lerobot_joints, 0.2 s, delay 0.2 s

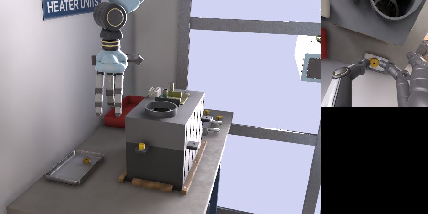R joints 6 56 38 91 -44 49 -55, 751 237 268, 0 -2 -100, -27 96 -1, 21, tips 0 -24 175, 30 95 176, 0 21 178, -30 95 176. Torso joints 657. Base. Camera 276 1221 651, 28 -89 -35, -95 -30 2
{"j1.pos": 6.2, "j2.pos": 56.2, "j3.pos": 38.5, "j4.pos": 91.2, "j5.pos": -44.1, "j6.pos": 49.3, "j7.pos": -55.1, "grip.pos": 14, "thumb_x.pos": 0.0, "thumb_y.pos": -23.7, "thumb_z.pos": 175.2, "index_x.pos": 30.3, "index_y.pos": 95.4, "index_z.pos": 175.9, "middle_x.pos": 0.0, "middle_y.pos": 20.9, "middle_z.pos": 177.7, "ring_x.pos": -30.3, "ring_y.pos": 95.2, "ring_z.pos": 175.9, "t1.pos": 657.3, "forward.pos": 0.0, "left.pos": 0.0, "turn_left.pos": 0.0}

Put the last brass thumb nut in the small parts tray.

{"j1.pos": -0.2, "j2.pos": 67.1, "j3.pos": 35.2, "j4.pos": 75.7, "j5.pos": -44.4, "j6.pos": 50.9, "j7.pos": -49.1, "grip.pos": 4, "thumb_x.pos": 0.0, "thumb_y.pos": -13.8, "thumb_z.pos": 171.6, "index_x.pos": 30.3, "index_y.pos": 95.4, "index_z.pos": 175.9, "middle_x.pos": 0.0, "middle_y.pos": 4.8, "middle_z.pos": 171.5, "ring_x.pos": -30.3, "ring_y.pos": 95.6, "ring_z.pos": 175.5, "t1.pos": 655.9, "forward.pos": 0.2, "left.pos": 0.0, "turn_left.pos": 0.0}
